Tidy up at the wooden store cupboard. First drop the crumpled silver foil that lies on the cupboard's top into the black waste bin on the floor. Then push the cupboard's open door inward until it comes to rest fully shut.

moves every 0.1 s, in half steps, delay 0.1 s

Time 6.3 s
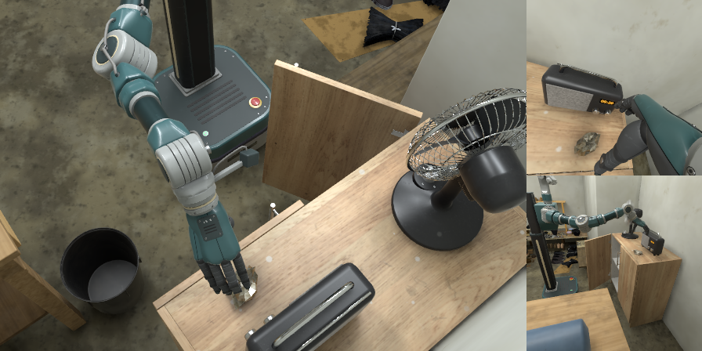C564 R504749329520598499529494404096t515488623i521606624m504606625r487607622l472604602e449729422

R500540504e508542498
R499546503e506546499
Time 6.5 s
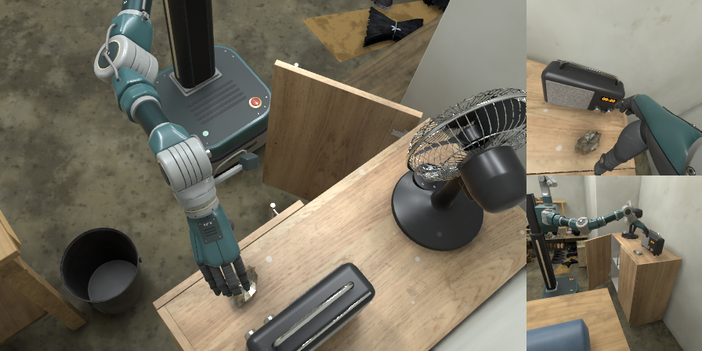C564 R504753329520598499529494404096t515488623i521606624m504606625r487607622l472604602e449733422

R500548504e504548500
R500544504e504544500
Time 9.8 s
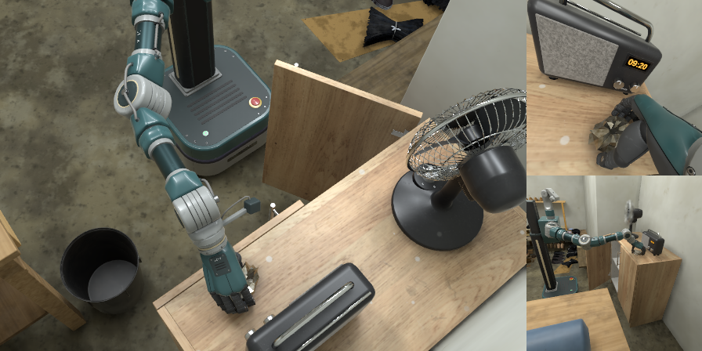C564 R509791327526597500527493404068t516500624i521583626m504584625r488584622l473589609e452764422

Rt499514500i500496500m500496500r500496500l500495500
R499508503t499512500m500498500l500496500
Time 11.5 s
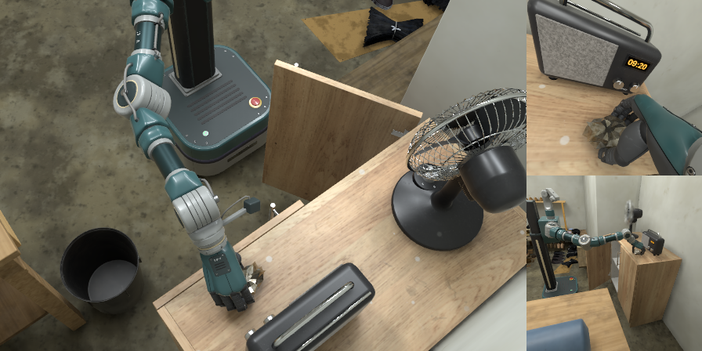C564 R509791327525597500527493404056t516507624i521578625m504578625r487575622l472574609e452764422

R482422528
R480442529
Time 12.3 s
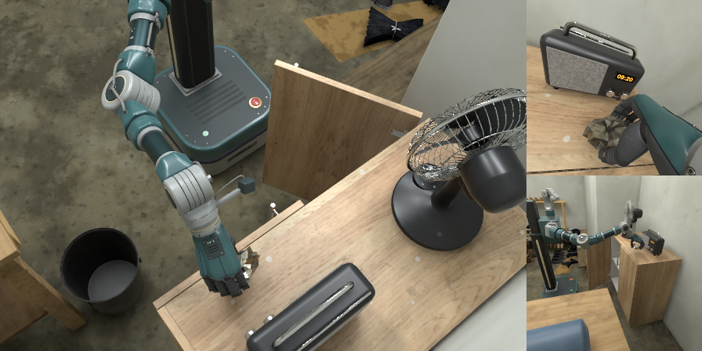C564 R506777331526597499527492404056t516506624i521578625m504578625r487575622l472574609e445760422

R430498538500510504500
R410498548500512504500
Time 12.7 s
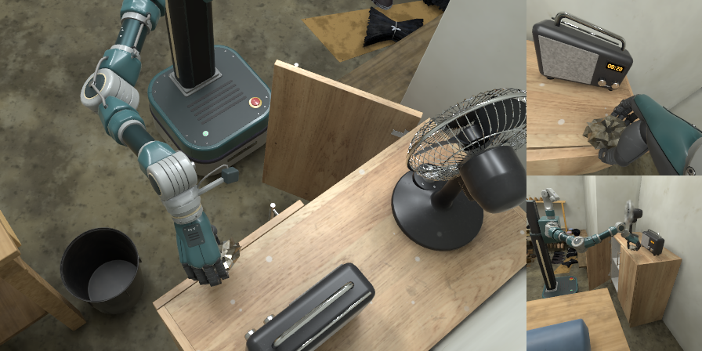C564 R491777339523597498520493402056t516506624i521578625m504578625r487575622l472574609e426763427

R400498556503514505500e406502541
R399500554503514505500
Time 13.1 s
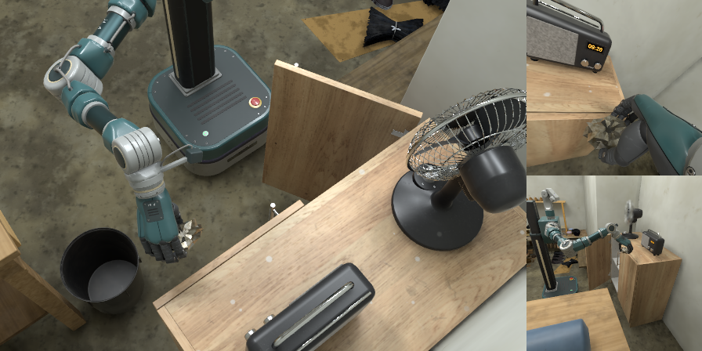C564 R470777349520598497511494401056t516506624i521578625m504578625r487575622l472574609e406762436

R406532550503514505500
R413548546503514505500
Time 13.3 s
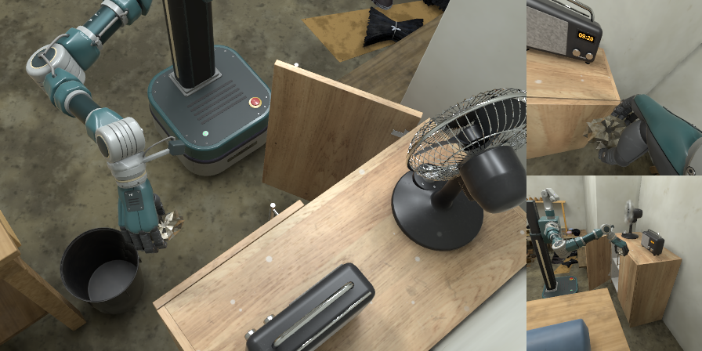C564 R460779354518598497506495400056t516506624i521578625m504578625r487575622l472574609e397758443

R423566542503514505500
R431578537502514503500
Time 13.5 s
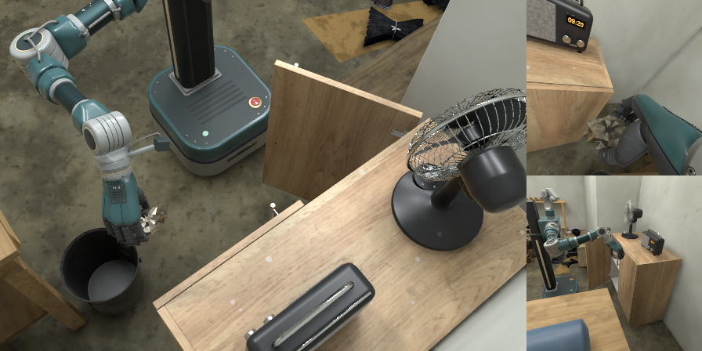C564 R451785359516599497501496400056t516506624i521578625m504578625r487575622l472574609e390753450

R437586536502514503500
R440590532503514505500
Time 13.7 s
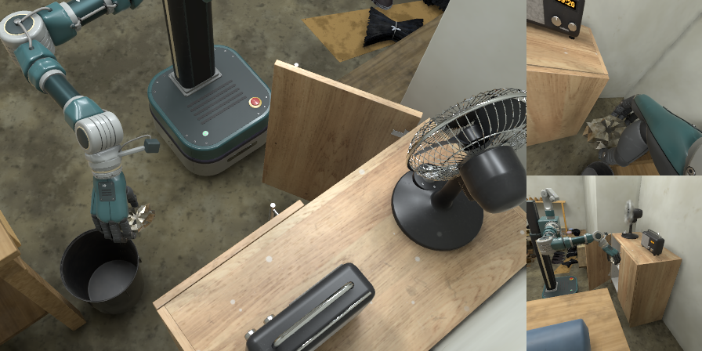C564 R444794362515599496496497400056t516506624i521578625m504578625r487575622l472574609e385748455

R443590530503514505500
R445592529503514505500e490484518
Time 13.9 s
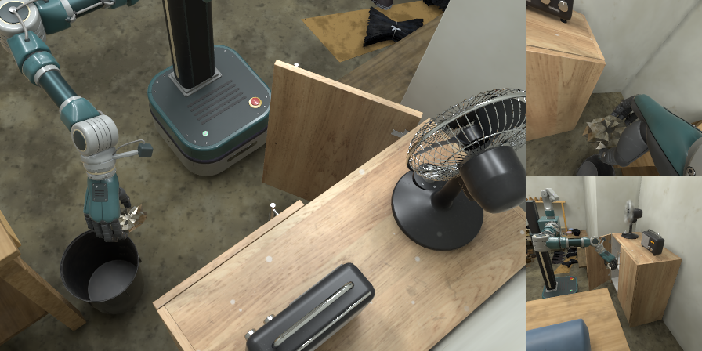C564 R438803365513599497491498400056t516506624i521578625m504578625r487575622l472574609e384744458

R445592529503514505500e495492510
R444594527502514503500e495498508
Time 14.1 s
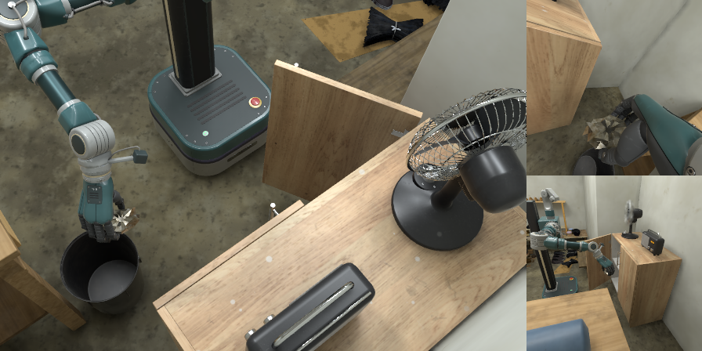C564 R432813368511599497486499401056t516506624i521578625m504578625r487575622l472574609e383743460

R446596526502514503500
R449596524503514505500
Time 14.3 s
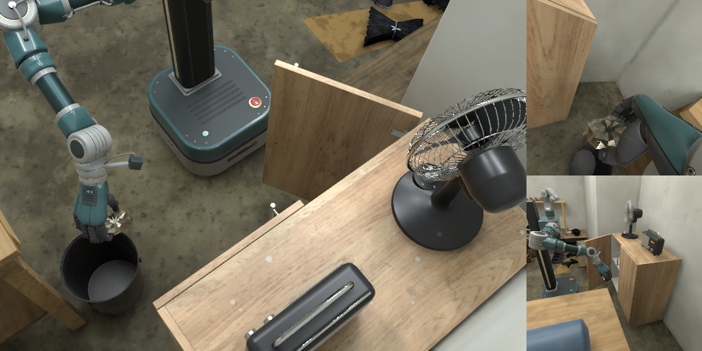C564 R426822371510599498482499402056t516506624i521578625m504578625r487575622l472574609e383743460

R452598522505514504500
R454600521505514504500
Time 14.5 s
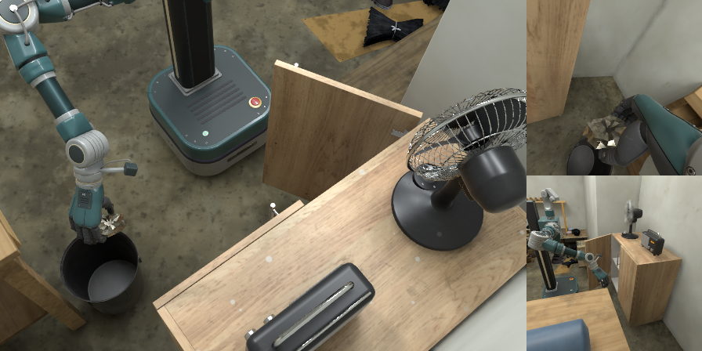C564 R421832373508600499477500403056t516506624i521578625m504578625r487575622l472574609e383745459

R458602519503516505500
R461602517503516505500
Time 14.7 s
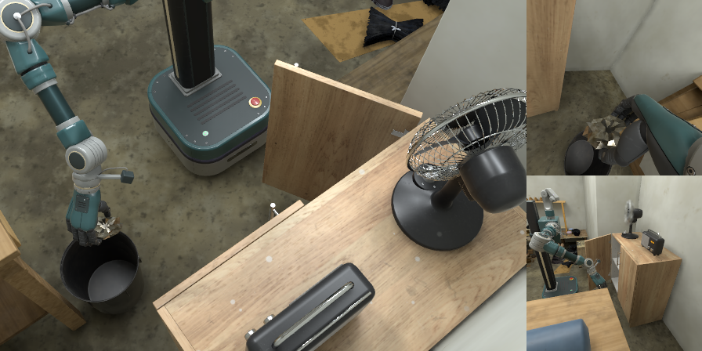C564 R416843375507600500472502404056t516506624i521578625m504578625r487575622l472574609e385748457

R464604515502514503500
R465606512502514503500
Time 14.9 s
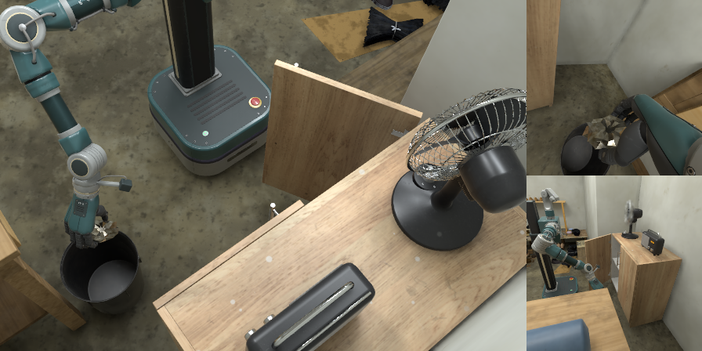C564 R412854376506600501466503406056t516506624i521578625m504578625r487575622l472574609e386752454

R470606511503514505500
R473606509503514505500
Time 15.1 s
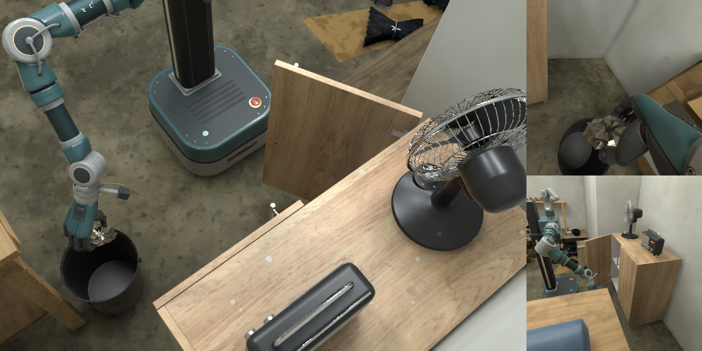C564 R409865377505600502462503408056t516506624i521578625m504578625r487575622l472574609e389759451

R476608507504514502500
R478610506504514502500
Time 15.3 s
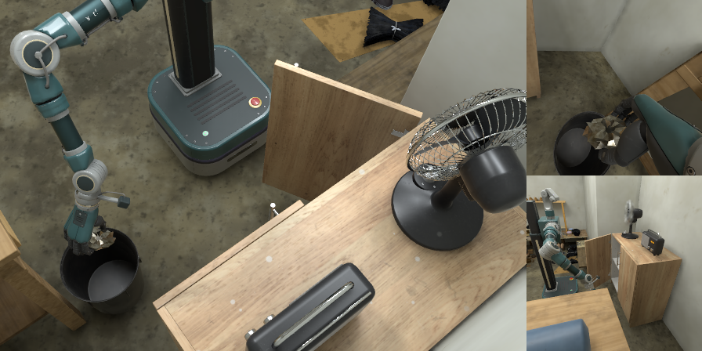C564 R406876378503600503458504409056t516506624i521578625m504578625r487575622l472574609e392767448

R482608504503514505500
R483606503503514505500
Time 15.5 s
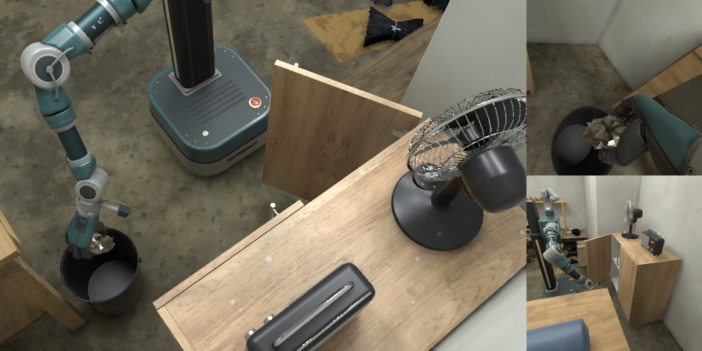C564 R404888379503600504453505412056t516506624i521578625m504578625r487575622l472574609e397776447

R488592503502512503500
R490572503501508502500t501508500r500498499
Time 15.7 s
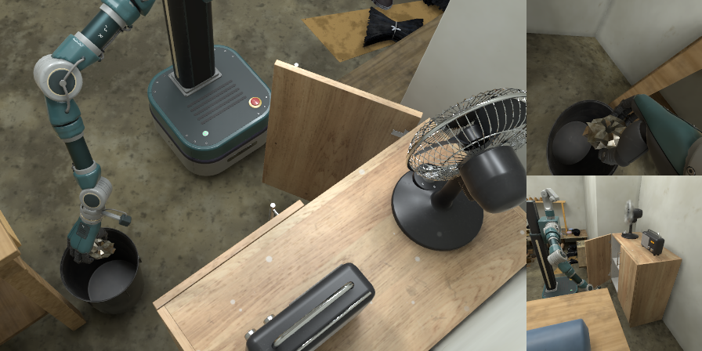C564 R402899379502600506449506414056t516506624i521578625m504578625r487575622l472574609e402785446

R494542501501506502500e537544496
R497518502e524522493
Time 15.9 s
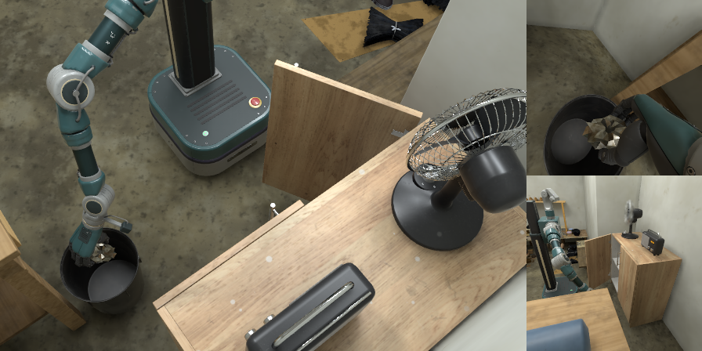C564 R401906379502600506447506416056t516506624i521578625m504577625r487575622l472574609e406790446

hold
hold
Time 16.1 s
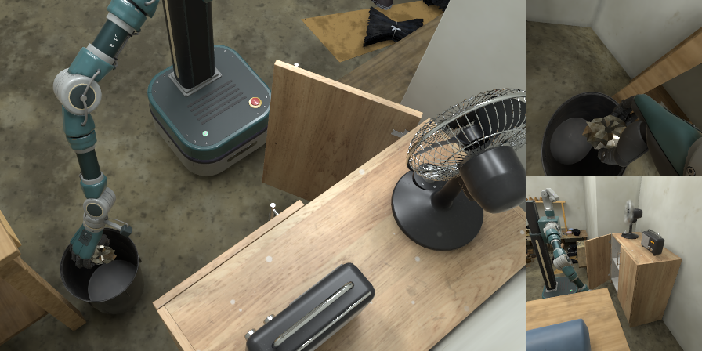C564 R401907379501600507446506416056t517506624i521578625m504577625r487574621l472574609e407790445

hold
hold
Rt499509500r500499500
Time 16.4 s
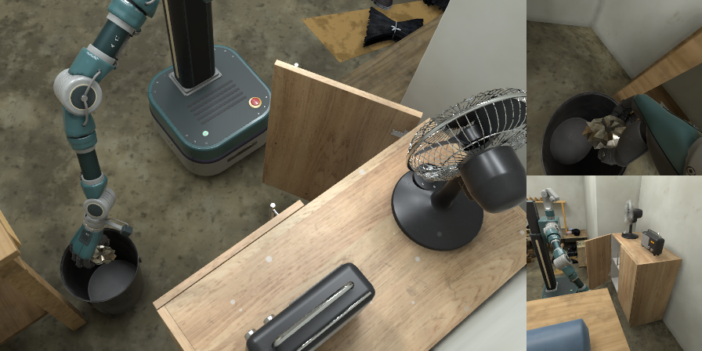C564 R401907379501600507446506416056t517506624i521578625m504577625r487574621l472574609e407790445

R502496499
hold
R500498500
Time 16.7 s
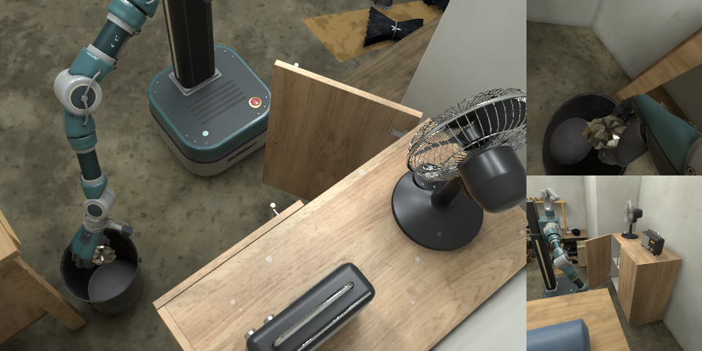C564 R401907378501600507446506416056t516507624i521578625m504577625r487575622l472574609e407790445

hold
hold
Rt499506500i500496500m500499500
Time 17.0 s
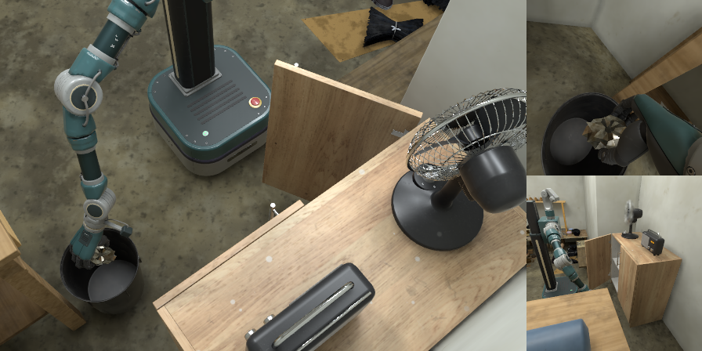C564 R401907378501600507446506416056t516507624i521578625m504577625r487575622l472574609e407790445

Rt500502500i500499500r500499500
Rt500499500i500501500m500501500r500501500l500501500
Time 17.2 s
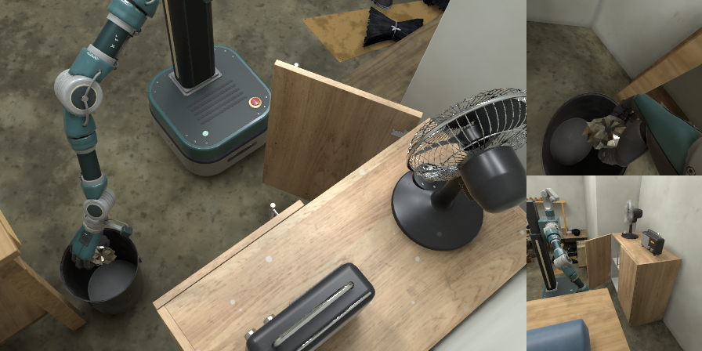C564 R401907378501600507446506416056t516506624i521578626m504578625r487575622l472574609e407790445

Rt500499500r500502500l500502500
Rt500498500i500502500m500502500r500503500l500503500
Rt500498500i500503500m500503500r500503500l500503500
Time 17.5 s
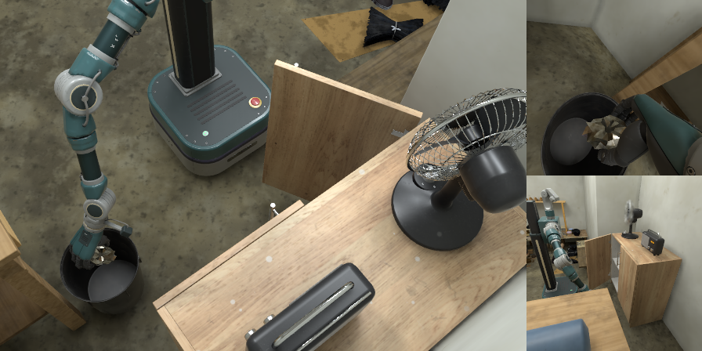C564 R401907378501600507446506416059t516505624i521579626m504578625r487576622l472575609e407790445

Rt500495500i500507500m500508500r500507500l500507500
Rt499493500i500512500m500513500r500515500l500515499
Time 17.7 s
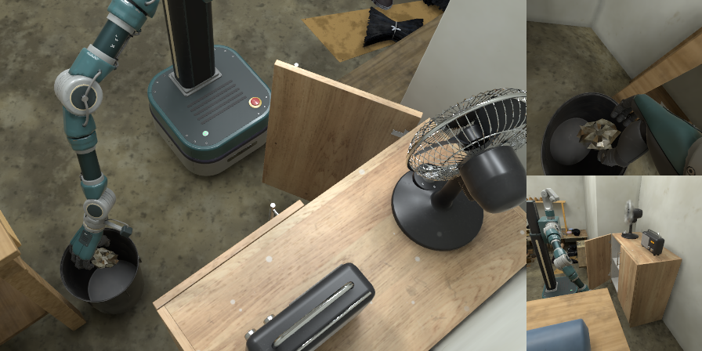C564 R401907378501600507446506416064t516503624i521582626m504582625r487579622l472578609e407790445

Rt499496500r500514500l500516498
Rt499500500
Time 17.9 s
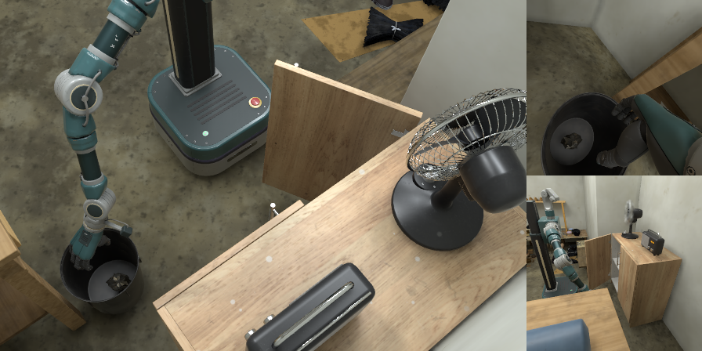C564 R401907378501600507446506416077t516498624i521591626m504591625r487590622l472590609e407790445

Rt499503500
hold
